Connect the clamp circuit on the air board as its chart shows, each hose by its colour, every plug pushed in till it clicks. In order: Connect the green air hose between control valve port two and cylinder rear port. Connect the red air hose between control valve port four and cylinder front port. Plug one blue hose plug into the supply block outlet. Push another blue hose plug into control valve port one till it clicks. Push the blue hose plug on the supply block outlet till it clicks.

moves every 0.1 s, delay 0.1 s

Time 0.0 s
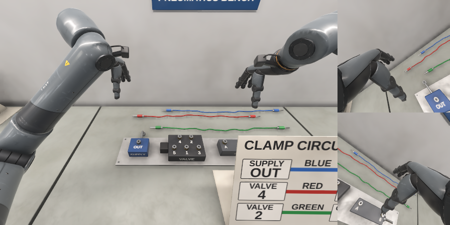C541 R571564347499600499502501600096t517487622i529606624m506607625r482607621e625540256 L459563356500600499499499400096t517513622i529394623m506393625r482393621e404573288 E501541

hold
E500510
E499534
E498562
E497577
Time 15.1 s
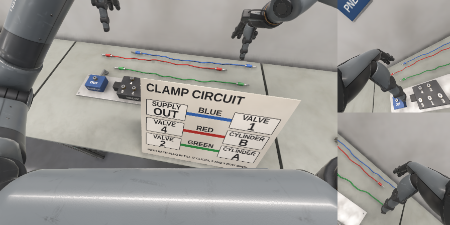C562 R570584365500600501508499600096t517487622i529606623m506607625r487540567e622526270 L457555362500600499500499400096t517513622i529394623m506393625r487460567e403565292 E500562

R513533502501502499500e497491502
R515531499501502499500e497490501
R517529497e497492501
R518528496500502499500e498493501
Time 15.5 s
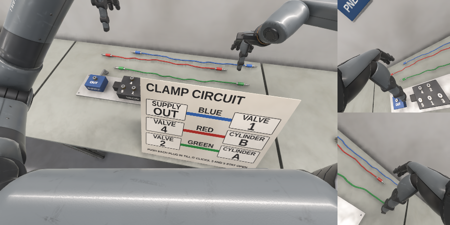C562 R576598366502600502511498599096t517487622i529606623m506607625r487540567e620522271 L457555362500600499500499400096t517513622i529394623m506393625r487460567e403565292 E500562

R519525494e498493500
R518522493500501499500e498494500
R517519493e498494500
R516516493500501499500e498494500
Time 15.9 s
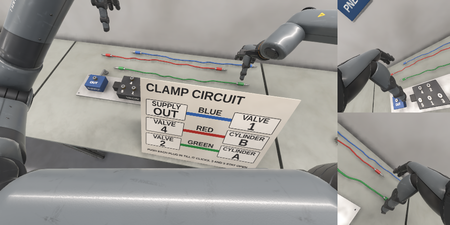C562 R583608364503600502513498599096t517487622i529606623m506607625r487540567e619520271 L457555362500600499500499400096t517513622i529394623m506393625r487460567e403565292 E500562

R514513493e499495499
R511509494500501500500e499496499
R508506496e500497498
R505504497e500499499
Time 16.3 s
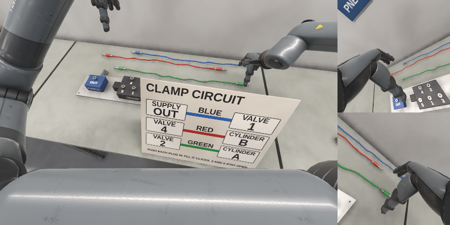C562 R590614361504600502515497599096t517487622i529606623m506607625r487540567e619518270 L457555362500600499500499400096t517513622i529394623m506393625r487460567e403565292 E500562

hold
hold
Rt500502501i500499501m500498500 L495514506500502500500t500498501i500501501m500502500e488497491
Rt500507502i499493501m500493500 L490530514501504501500t500493502i499507501m500507500e482500484
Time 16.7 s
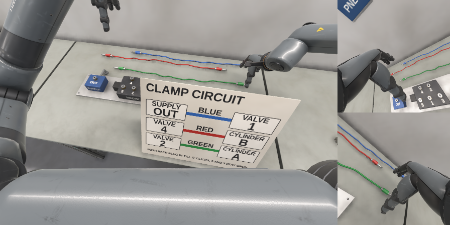C562 R591615361504600502515497599096t517487622i529606624m506607625r487540567e619518270 L456555362500600500500500400096t517513622i529394624m506393625r487460567e401564291 E500562

Rt500511502i499489501m500488500 L485544520501505501500t500489502i499511501m500512500e487512482
Rt500510501i499486501m500488500 L482552523501506501500t500489501i499514500m500512500
Rt500512500i499488500m500488500 L482556524501506501500t500488500i499512500m500512500
Rt500510500i499489500m500488500 L483558524502506501500t500490500i499512500m500512500
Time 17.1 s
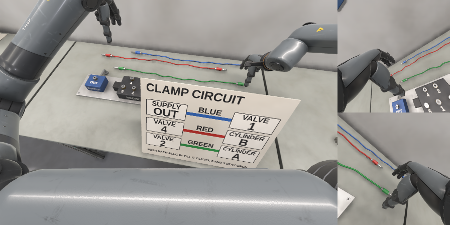C562 R591615361504600502515497599077t517499624i528592625m506594625r487540567e619518270 L450575371499600500492500400077t517501624i528409625m506406625r487460567e397571284 E500562

Rt500510500i499490500m500488500 L484558523502506501500t500490500i499513500m500512500
Rt500511500i499489500m500488500 L485557521501505501500t500489500i499512500m500512500
Rt500510500i499489500m500488500 L486554519501504500500t500490500i499511500m500512500
Rt500509500i499490500m500489500 L487548516502504500500t500491500i500505500m500511500
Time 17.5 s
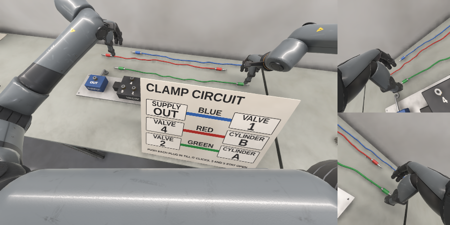C562 R591615361504600502515497599049t517512624i526578625m506578625r487540567e619518270 L443600381497600501484501401048t517487624i526424625m506422625r487460567e398578280 E500562

Rt500509500m500495500 L490537512502503501500t500491500i500505500m500505500
Rt500501499i500498499 L494526509501502501500t500499500
Rt500510498i499493498m500494498r500500498 L497514505t500490498i499508499m500506498r500500498
Rt500503500i500499500m500498500r500500499 Lt500496500i500501500m500502500r500499500
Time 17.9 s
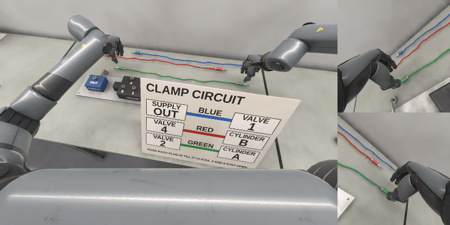C562 R591615361504600502515497599034t517520624i526570624m506571625r487540567e619518270 L439615386497600503479502402034t517480624i526430625m506429625r487460567e400581279 E500562

Rt500506499i500498500m500498499 Lt500493499i500502500m500503500r500500499
Rt500499501i500503501m500502501r500500501 Lt500501501i500497501m500498501r500500501
R500502500 L500502499t500499500i500501500m500501500
R501514502500501500500 L499514499t500498500i500502500m500501500
